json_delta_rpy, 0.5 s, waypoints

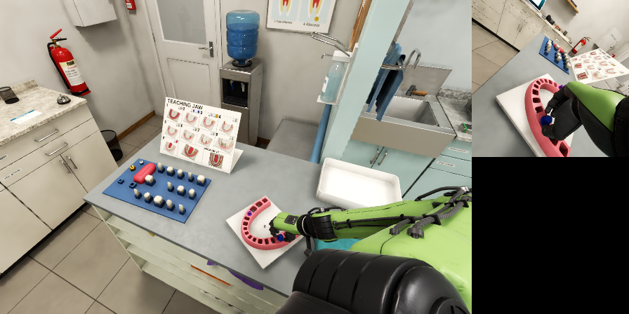R 289 -431 60, 5 -9 -99, 98 18 3, 23, tips 14 28 125, 24 66 126, 7 66 125, -10 40 66. Base. Head -42 42. Camera 111 -56 782, 55 -50 -67, -67 -74 0

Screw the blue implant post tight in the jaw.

{"arm": {"position": {"x": -0.2, "y": -0.6, "z": -0.4}, "rotation": {"roll": 0.7, "pitch": 0.7, "yaw": -1.5}, "grip": 0.00, "thumb": {"thumb_x": 0.7, "thumb_y": 5.9, "thumb_z": 0.2}, "index": {"index_x": 0.1, "index_y": -11.4, "index_z": 0.1}, "middle": {"middle_x": 0.0, "middle_y": -11.1, "middle_z": 0.1}, "ring": {"ring_x": 0.0, "ring_y": -0.1, "ring_z": -0.4}}}
